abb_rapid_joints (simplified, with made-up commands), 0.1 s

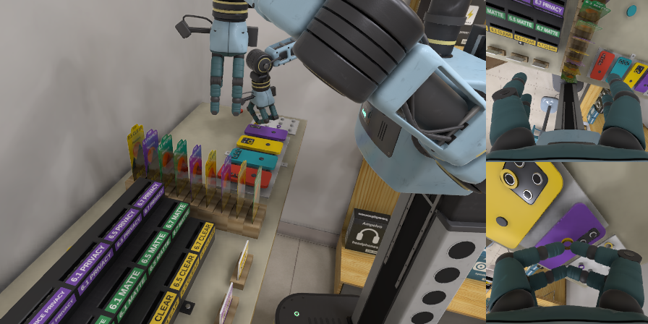R joints 52 99 -70 122 -96 82 -94, 304 -436 64, -15 -9 -98, 48 -88 0, 6, tips 19 -10 109, 19 12 110, -19 5 107, -19 -6 107. L joints 122 18 -94 87 -60 98 -20, 428 20 336, 0 0 -100, 0 -100 0, 112, tips 19 66 131, 19 -66 131, -19 -66 131, -19 66 131. Torso joints 671. Base. Camera 417 627 568, -4 -85 -53, -100 1 7
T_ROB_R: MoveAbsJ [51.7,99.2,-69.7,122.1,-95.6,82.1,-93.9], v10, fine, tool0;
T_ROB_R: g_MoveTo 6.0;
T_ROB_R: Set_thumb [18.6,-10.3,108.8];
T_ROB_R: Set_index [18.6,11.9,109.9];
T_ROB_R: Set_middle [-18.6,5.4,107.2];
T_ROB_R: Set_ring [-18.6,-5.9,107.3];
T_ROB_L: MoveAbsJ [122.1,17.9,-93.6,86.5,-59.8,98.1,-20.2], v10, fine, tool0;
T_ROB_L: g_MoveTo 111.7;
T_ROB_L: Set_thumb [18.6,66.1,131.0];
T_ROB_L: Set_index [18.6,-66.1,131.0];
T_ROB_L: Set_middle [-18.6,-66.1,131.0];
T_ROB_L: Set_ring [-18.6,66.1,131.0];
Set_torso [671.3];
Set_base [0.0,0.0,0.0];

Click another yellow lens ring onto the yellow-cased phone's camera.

T_ROB_R: MoveAbsJ [52.5,86.8,-66.8,121.2,-98.3,88.6,-84.1], v500, fine, tool0;
T_ROB_R: g_MoveTo 0.0;
T_ROB_R: Set_thumb [18.5,-5.0,105.2];
T_ROB_R: Set_index [18.6,2.0,102.1];
T_ROB_R: Set_middle [-18.6,0.2,103.1];
T_ROB_R: Set_ring [-18.6,-0.8,103.3];
